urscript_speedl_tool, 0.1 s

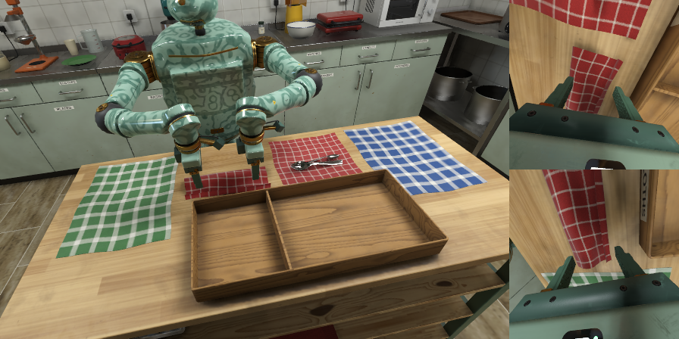R -205 525 630, -2 98 18, 18 18 -97, 73. L -36 529 662, -4 98 17, 17 18 -97, 73. Base. Camera 606, -4 63 77, 100 6 0

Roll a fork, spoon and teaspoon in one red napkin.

speedl(in_tool([0.046, -0.085, 0.024, -0.32, -0.03, 0.01]), a=5) # right
rq_move(73) # right
speedl(in_tool([-0.050, -0.085, 0.025, -0.34, 0.00, 0.03]), a=5) # left
rq_move(74) # left
set_base([0.000, 0.000, 0.00])
